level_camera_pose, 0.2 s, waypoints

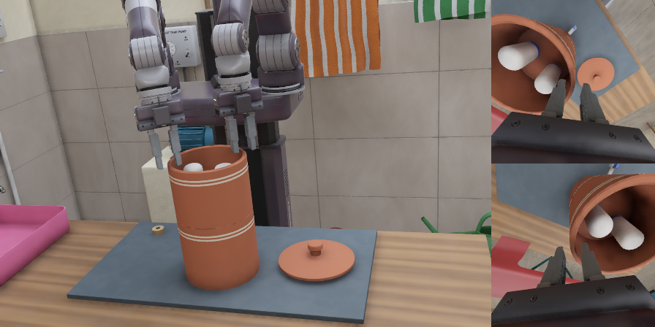R -203 366 1065, 6 98 -19, 95 0 31, 28. L -47 364 1117, 0 100 -5, 95 1 32, 28. Base. Camera 663, -4 34 94, 99 11 0
R449591516506598481595500531028 L488591529500600495595501532028 B500500500

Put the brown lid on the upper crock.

R446587521506598481595500531028 L496587527501600495596500529028
